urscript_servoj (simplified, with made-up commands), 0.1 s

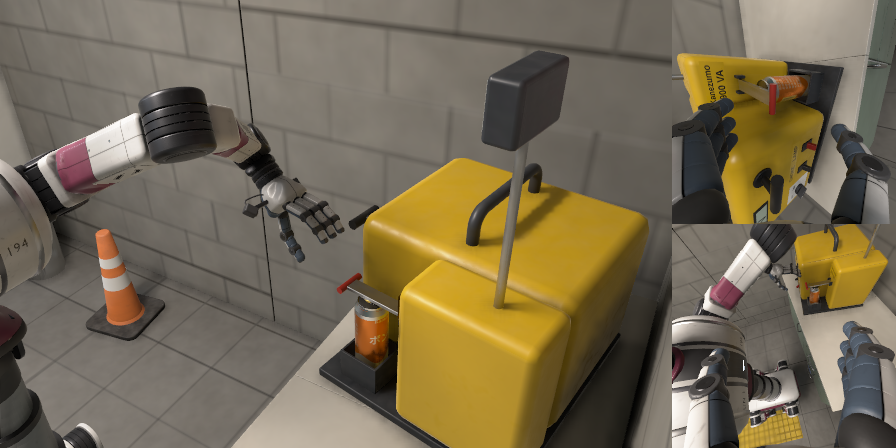R joints 154 57 77 117 -22 -59 78, 306 -69 616, 8 80 -59, 98 -18 -12, 126, tips 0 -75 145, 23 74 147, 0 74 147, -23 74 147. L joints 120 0 -70 126 111 -90 -138, 426 497 277, 72 -13 -68, -67 12 -73, 113, tips 0 66 145, 23 -64 147, 0 -64 147, -23 -64 147. Torso joints 314. Camera 990 -307 951, -45 71 -54, 85 52 -3
right: servoj([2.6818, 0.9935, 1.3490, 2.0491, -0.3851, -1.0252, 1.3566])
right: rq_move(0)
right: set_thumb([0.000, -0.075, 0.145])
right: set_index([0.023, 0.074, 0.147])
right: set_middle([0.000, 0.074, 0.147])
right: set_ring([-0.023, 0.074, 0.147])
left: servoj([2.0878, 0.0051, -1.2200, 2.2018, 1.9318, -1.5789, -2.4004])
left: rq_move(27)
left: set_thumb([0.000, 0.066, 0.145])
left: set_index([0.023, -0.064, 0.147])
left: set_middle([0.000, -0.064, 0.147])
left: set_ring([-0.023, -0.064, 0.147])
set_torso([0.314])

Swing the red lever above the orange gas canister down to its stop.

halt
